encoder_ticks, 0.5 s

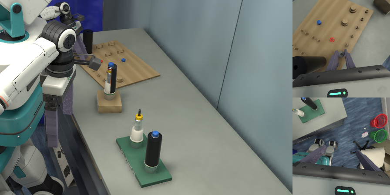R joints 141 63 -97 116 -50 113 -120, 300 -279 1152, 0 0 -100, 0 -100 0, 128. L joints 122 139 -107 79 -89 80 -68, 133 700 799, 45 -8 -89, -17 -99 0, 26. Torso joints 332. Base. Camera 557 -1138 1864, -4 83 -56, 99 12 10
3658,2759,942,3365,1479,3335,685,128,3439,3627,833,2948,1030,2960,1273,26,332,0,0,2048

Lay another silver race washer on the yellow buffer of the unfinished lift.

3658,2758,942,3363,1480,3336,685,128,3388,3632,936,3140,1043,3030,1448,18,331,0,0,2048
